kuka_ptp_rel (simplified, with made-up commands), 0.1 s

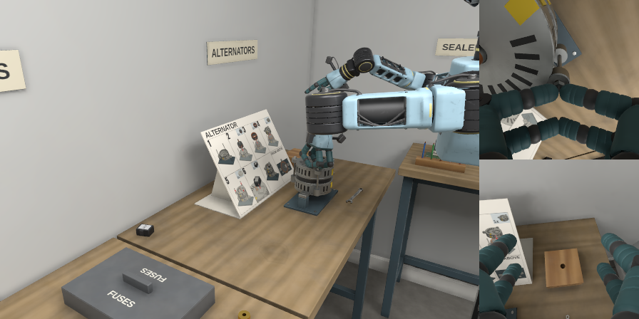R joints 55 63 -42 119 43 -78 141, 585 -301 330, 78 -9 -61, -11 -99 0, 87, tips 19 -52 131, 19 52 131, -19 52 131, -19 -52 131. L joints 83 19 -94 96 -105 91 -138, 454 39 142, 11 14 -98, -81 59 -1, 0, tips 19 8 108, 19 -9 108, -19 -5 107, -19 5 107. Torso joints 787. Base. Camera 83 1064 565, 50 -79 -34, -84 -54 0

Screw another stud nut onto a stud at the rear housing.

R: GRIP(86.6)
L: PTP_REL {A1 -0.69, A2 -0.47, A3 0.83, A4 -1.05, A5 0.92, A6 1.95, A7 10.86}
L: GRIP(0.0)
L: SET_thumb({thumb_x 0.0, thumb_y 3.5, thumb_z 2.0})
L: SET_index({index_x 0.0, index_y -5.5, index_z 3.0})
L: SET_middle({middle_x 0.0, middle_y -4.5, middle_z 2.6})
L: SET_ring({ring_x 0.0, ring_y 4.6, ring_z 2.6})
